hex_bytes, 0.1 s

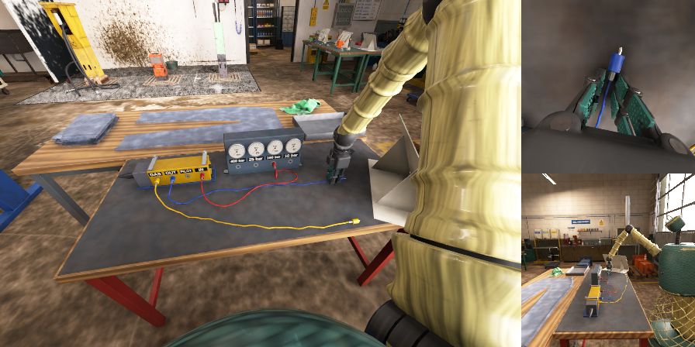R 345 597 665, 6 100 2, 15 1 -99, 21. Base. Head -20 41. Camera 617, 0 65 76, 100 0 0

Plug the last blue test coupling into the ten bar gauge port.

8027FF7F5800800800FC5800800800800800
